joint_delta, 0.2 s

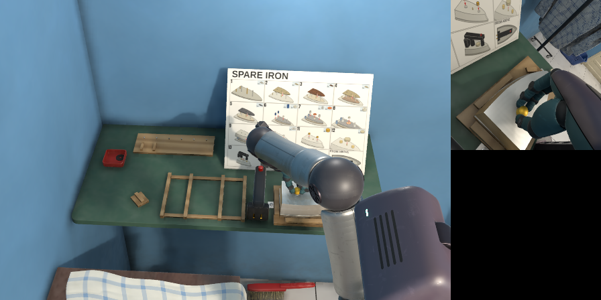R joints -1 23 -18 95 -31 74 115, 455 -210 921, 1 -1 -100, -49 -87 0, 9, tips 14 34 124, 24 57 125, 6 59 125, -10 43 56, -22 42 51. Torso joints 545. Base. Camera -202 623 2014, 56 -49 -67, -66 -75 0

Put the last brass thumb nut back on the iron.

R525600458360650690689491t501513496i499494498m500494498r500499500l501500501 B500500500
